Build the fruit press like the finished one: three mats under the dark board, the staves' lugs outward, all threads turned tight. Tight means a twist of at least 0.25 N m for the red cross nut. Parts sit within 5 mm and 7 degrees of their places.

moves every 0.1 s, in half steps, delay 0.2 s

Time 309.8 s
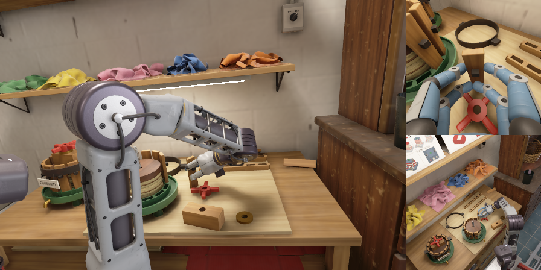C518 R481595437439554558572509568027t519482647i518525647m482506643r482492643e457519346

Rt500515494i500478493m500492496r500509496
Rt500507497i500488497m500496498r500504498
Rt500499500i500500501m500501500r500499500
Ri500501500
R498502501t500499500m500502500r500499500
Ri500500499r500499500
Rt500499500i500501499m500502500r500498500
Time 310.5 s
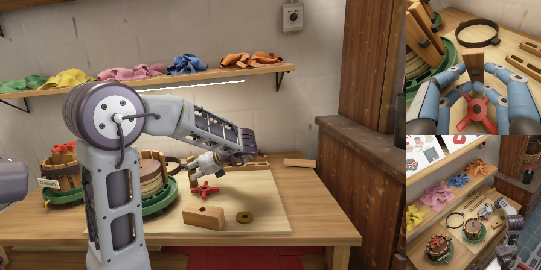C518 R481595437439554557572509568030t519481647i518527648m482506643r482491643e457519346

Rt500495500i500505500m500506501r500494501
Rt500492499i500508499m500515502r500486502
Rt500491500i500509500m500519503r500483503
Rt500494500i500505500m500516502r500486502
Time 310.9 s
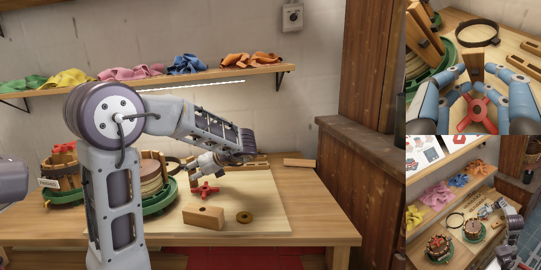C518 R481595438439554557572510568036t519477647i518529647m482510644r482488644e457519346

Ri500501500m500510501r500491501
Ri500498500m500505501
R508500491
R522500480i500497500
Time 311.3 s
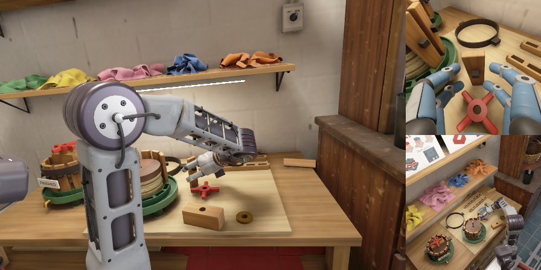C518 R481595438439554557572510568049t519470647i518535647m482528646r482472646e457519346

R535500467i500497500m500501500
R543500461i500497500
R544500458i500497500
R544500458
